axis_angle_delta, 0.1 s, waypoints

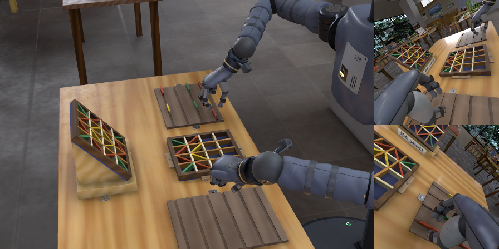R 454 -282 51, 0 0 -100, 100 -5 0, 24, tips 15 27 124, 23 66 125, 6 66 125, -10 41 66, -21 39 59. L 540 202 93, -1 -34 -94, -58 77 -27, 24, tips 15 -27 124, 24 -66 125, 6 -66 126, -10 -40 66, -21 -39 60. Base. Camera 832 1222 929, -16 -84 -53, -98 20 -3

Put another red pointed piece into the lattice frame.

right position: 0.0 0.0 -0.2; rotation: -0.30 0.77 -0.57 0.1; gripper: 2.5; thumb: 0.0 -0.1 0.0; index: 0.0 0.0 0.0; middle: 0.0 0.0 0.0; ring: 0.0 0.0 -0.1; little: 0.0 0.0 -0.1
left position: 0.0 0.0 -0.1; rotation: 0.42 0.27 -0.87 0.3; gripper: 2.4; thumb: 0.0 -0.1 0.0; index: 0.0 0.0 0.0; middle: 0.0 0.0 0.0; ring: 0.0 0.0 0.0; little: 0.0 0.0 0.0
base: 0.0 0.0 0.0
